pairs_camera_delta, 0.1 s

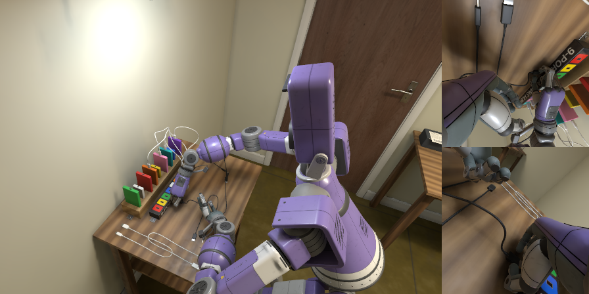R -193 254 1270, -21 73 65, -31 58 -75, 13, tips 17 27 107, 17 67 108, 7 43 74, -10 40 66. L -83 215 1159, -42 -80 43, 5 -49 -87, 20, tips 15 -29 125, 24 -64 125, 6 -64 125, -10 -40 66. Base. Camera 1049, 8 -74 -66

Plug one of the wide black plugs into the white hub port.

R: position x=-1 y=+4 z=+6 rotation rx=+0.2 ry=+0.2 rz=-0.2 grip=+1 thumb thumb_x=+0 thumb_y=+0 thumb_z=+0 index index_x=-1 index_y=+0 index_z=+0 middle middle_x=+0 middle_y=+0 middle_z=+0 ring ring_x=+0 ring_y=+0 ring_z=+0 | L: position x=+0 y=+0 z=+0 grip=-1 index index_x=+0 index_y=+0 index_z=+0 middle middle_x=+0 middle_y=+0 middle_z=+0 ring ring_x=+0 ring_y=+0 ring_z=+0 | base forward=+0 left=+0 turn_left=+0.0
